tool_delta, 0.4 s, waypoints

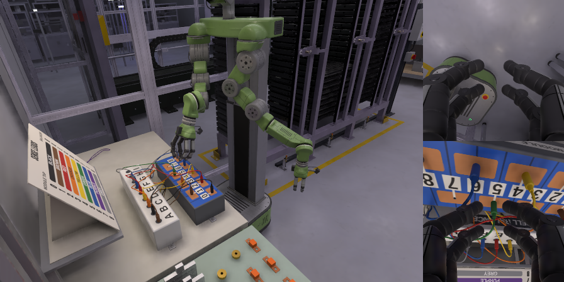R -174 598 944, -30 91 -30, 70 0 -71, 23, tips 19 -20 147, 18 19 146, -18 21 147, -18 -21 147. L 427 917 1073, 1 100 0, -36 0 -93, 24, tips 18 20 146, 18 -20 147, -18 -20 147, -18 20 147. Base. Camera 1586, -3 49 87, 100 6 0

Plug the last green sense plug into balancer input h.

R541450423505531515502t500499500i500501500m500499500r500500500 L500500500500500500499i500500500m500500500r500500500 B500500500
